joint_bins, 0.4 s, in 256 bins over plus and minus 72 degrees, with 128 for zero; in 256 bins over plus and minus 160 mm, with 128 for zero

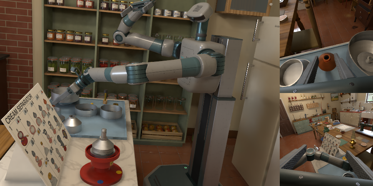R joints 94 30 -23 130 -94 91 61, 464 -54 597, 55 77 -32, 73 -63 -27, 128. L joints 84 13 -100 73 -137 49 67, 869 -21 74, 71 -20 -67, -27 -96 0, 50. Torso joints 643. Base. Camera 801 1526 601, -25 -93 -28, -97 23 9

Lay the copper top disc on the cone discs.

128 128 128 128 128 128 128 255 126 124 127 119 130 123 124 100 128 128 128 128
